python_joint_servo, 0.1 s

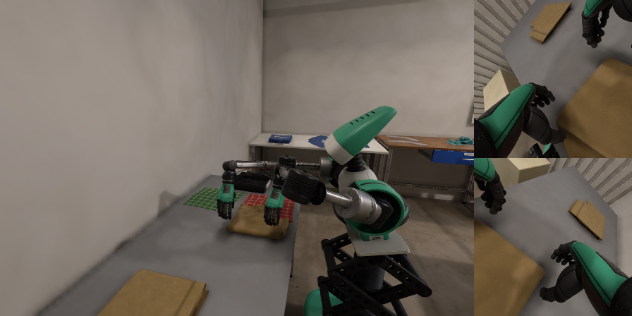R joints 104 3 -79 43 102 -82 -51, 625 39 110, 0 -20 -98, 0 98 -20, 65, tips 15 7 124, 21 87 126, 4 87 126, -12 87 122, -28 90 109. L joints 128 24 -105 114 99 -100 155, 424 50 109, -7 -19 -98, -34 -92 20, 65, tips 15 -6 124, 21 -86 125, 4 -86 125, -13 -87 121, -28 -89 109. Torso joints 163. Base. Camera 380 1020 681, 20 -94 -29, -98 -20 -1
right.servo_j([1.815, 0.051, -1.377, 0.744, 1.777, -1.429, -0.885])
right.gripper.move(0.065)
right.move_thumb(0.015, 0.007, 0.124)
right.move_index(0.021, 0.087, 0.126)
right.move_middle(0.004, 0.087, 0.126)
right.move_ring(-0.012, 0.087, 0.122)
right.move_little(-0.028, 0.090, 0.109)
left.servo_j([2.243, 0.420, -1.832, 1.992, 1.724, -1.753, 2.702])
left.gripper.move(0.065)
left.move_thumb(0.015, -0.006, 0.124)
left.move_index(0.021, -0.086, 0.125)
left.move_middle(0.004, -0.086, 0.125)
left.move_ring(-0.013, -0.087, 0.121)
left.move_little(-0.028, -0.089, 0.109)
torso.move(0.163)
base.move(0.000, 0.000, 0.000)

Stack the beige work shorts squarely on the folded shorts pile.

right.servo_j([1.809, 0.057, -1.378, 0.754, 1.774, -1.424, -0.883])
right.move_little(-0.028, 0.089, 0.109)
left.servo_j([2.236, 0.418, -1.837, 1.993, 1.716, -1.748, 2.704])
left.move_thumb(0.015, -0.007, 0.124)
left.move_little(-0.028, -0.090, 0.109)
